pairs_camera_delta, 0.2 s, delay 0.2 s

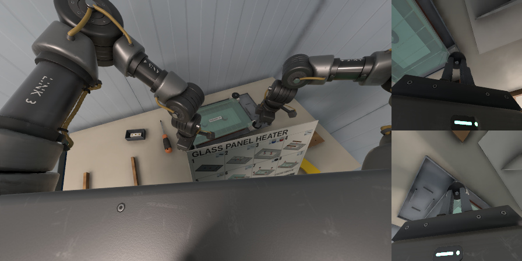R 312 -38 653, 0 50 87, -30 83 -47, 17. L -28 72 590, 0 49 87, -38 80 -46, 17. Base. Camera 1452, 0 -49 -87

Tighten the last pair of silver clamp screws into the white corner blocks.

R: position x=+0 y=+0 z=+0 rotation rx=-0.1 ry=-27.6 rz=-48.6 | L: position x=+0 y=+0 z=+0 rotation rx=-0.1 ry=-27.6 rz=-48.5 | base forward=+0 left=+0 turn_left=+0.0
